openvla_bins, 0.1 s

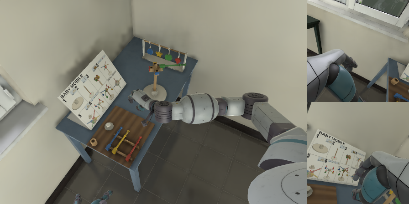R -98 9 1207, -31 24 92, -52 -85 5, 22, tips 21 37 153, 34 79 154, 9 80 155. L -260 412 954, 4 -18 98, 98 -20 -8, 119, tips 21 14 152, 30 -130 154, 6 -130 154. Base. Camera 1251, 2 -55 -84

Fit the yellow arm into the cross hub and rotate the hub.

120 143 128 127 131 116 48 128 128 128 128 128 128 128 128 128 128 128 128 128 128 128 255 128 128 128 128 128 128 128 128 128 128 128 128
